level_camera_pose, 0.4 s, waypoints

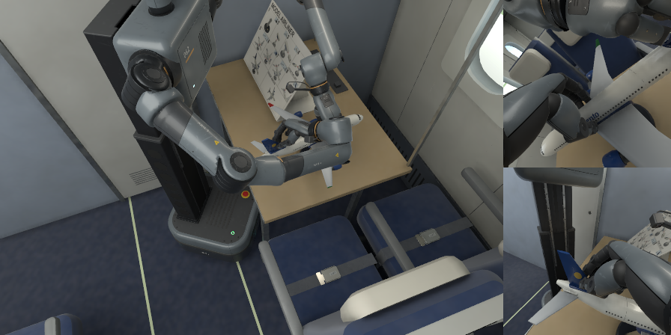R 35 908 682, -54 83 -14, -45 -15 88, 0, tips 18 42 123, 24 57 125, 6 55 125, -14 43 56. L 200 944 764, 11 99 -5, -43 9 90, 33, tips 16 -23 123, 26 -73 125, 6 -73 124, -14 -43 56. Base. Camera 1939, -5 84 55, 100 6 0
R509727420446583486455485588000t500500500i500500500m500500500r500500500 L550736441511599495457509590033t500500500i500500500m500500500r500500500 B500500500

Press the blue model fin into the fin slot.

R509726420446583486456486588000t508546467i498473487m500476484 L550736442510599496458508590019t508453477i498529490m500526490
